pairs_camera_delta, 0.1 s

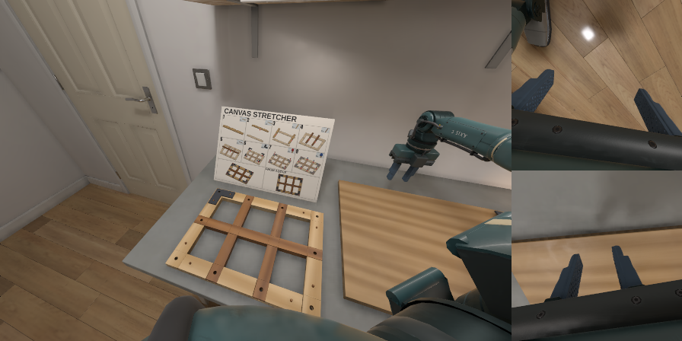R 513 23 642, 0 78 63, 98 11 -13, 41. L -344 867 424, 0 77 64, -94 23 -27, 110. Base. Head -20 39. Camera 1342, 0 -77 -63

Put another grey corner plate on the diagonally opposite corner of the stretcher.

R: position x=+7 y=-3 z=+2 rotation rx=+0.2 ry=+0.2 rz=-0.3 | L: position x=+0 y=+0 z=+0 | base forward=+0 left=+0 turn_left=+0.0 | head pan=+0.1 tilt=+0.1
